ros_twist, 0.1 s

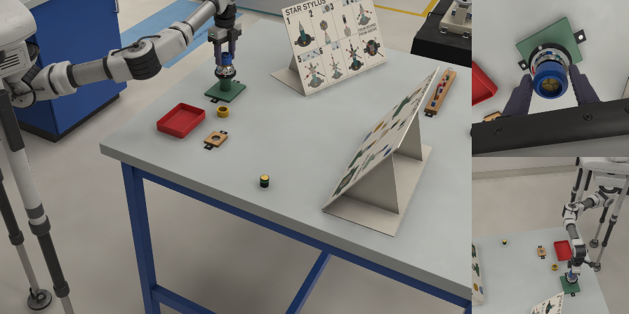R 837 -209 129, 0 1 -100, 100 4 0, 51. Base. Camera -259 -1387 978, 55 56 -62, 72 -70 1

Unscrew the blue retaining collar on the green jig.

twist: {linear: {x: 0.003, y: 0.003, z: -0.004}, angular: {x: 0.04, y: 0.06, z: -2.05}}
gripper: {position: 0.051}
cmd_vel: {linear: {x: 0.000, y: 0.000}, angular: {z: 0.00}}
